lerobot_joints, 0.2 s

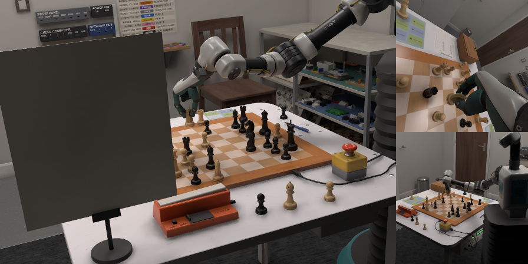R joints 28 48 71 6 -92 57, 415 -674 135, -18 -3 -98, 19 -98 0, 7, tips 16 34 124, 24 58 126, 7 54 126, -10 42 56, -22 42 51. Torso joints 306. Base. Camera 1717 43 591, -83 -44 -33, -44 89 -7
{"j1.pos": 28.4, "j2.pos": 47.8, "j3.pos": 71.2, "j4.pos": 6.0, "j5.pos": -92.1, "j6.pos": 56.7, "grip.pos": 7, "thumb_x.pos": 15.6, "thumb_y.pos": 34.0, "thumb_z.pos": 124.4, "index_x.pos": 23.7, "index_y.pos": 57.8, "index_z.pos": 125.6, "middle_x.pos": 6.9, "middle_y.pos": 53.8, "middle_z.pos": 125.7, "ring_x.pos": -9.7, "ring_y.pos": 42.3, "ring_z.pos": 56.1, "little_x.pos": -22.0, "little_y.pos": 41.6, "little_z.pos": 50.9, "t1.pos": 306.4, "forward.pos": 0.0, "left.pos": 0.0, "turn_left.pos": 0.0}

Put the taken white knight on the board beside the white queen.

{"j1.pos": 26.3, "j2.pos": 49.6, "j3.pos": 73.0, "j4.pos": 9.5, "j5.pos": -88.4, "j6.pos": 52.6, "grip.pos": 0, "thumb_x.pos": 15.8, "thumb_y.pos": 43.4, "thumb_z.pos": 121.5, "index_x.pos": 22.9, "index_y.pos": 53.9, "index_z.pos": 124.0, "middle_x.pos": 6.3, "middle_y.pos": 48.6, "middle_z.pos": 123.3, "ring_x.pos": -9.9, "ring_y.pos": 41.8, "ring_z.pos": 56.7, "little_x.pos": -21.7, "little_y.pos": 41.6, "little_z.pos": 50.8, "t1.pos": 306.4, "forward.pos": 0.0, "left.pos": 0.1, "turn_left.pos": 0.0}
